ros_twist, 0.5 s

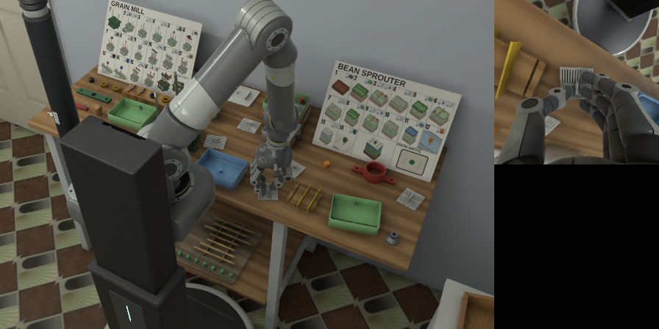R 400 -135 34, -4 7 -100, -47 88 9, 12, tips 0 -19 175, 30 16 178, 0 17 178, -30 17 178. Base. Camera -669 -621 1282, 63 33 -70, 48 -87 2

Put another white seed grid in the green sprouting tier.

twist: {linear: {x: 0.000, y: 0.001, z: -0.005}, angular: {x: 0.00, y: 0.00, z: 0.00}}
gripper: {position: 0.005}
thumb: {thumb_x: 0.000, thumb_y: 0.008, thumb_z: 0.000}
index: {index_x: 0.000, index_y: -0.011, index_z: 0.000}
middle: {middle_x: 0.000, middle_y: -0.008, middle_z: 0.000}
ring: {ring_x: 0.000, ring_y: -0.008, ring_z: 0.000}
cmd_vel: {linear: {x: 0.000, y: 0.000}, angular: {z: 0.000}}
